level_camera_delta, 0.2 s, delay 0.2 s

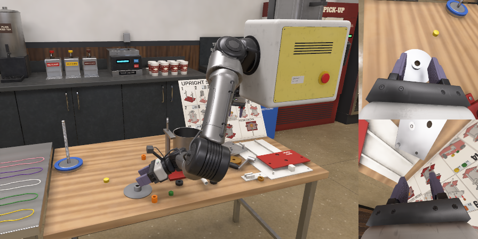R 300 443 1381, -1 100 1, -95 -1 30, 48. L -142 569 945, -88 47 0, 1 0 100, 50. Base. Camera 631, 0 33 95, 100 -1 0

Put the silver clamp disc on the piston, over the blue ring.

R500500500 L490516502
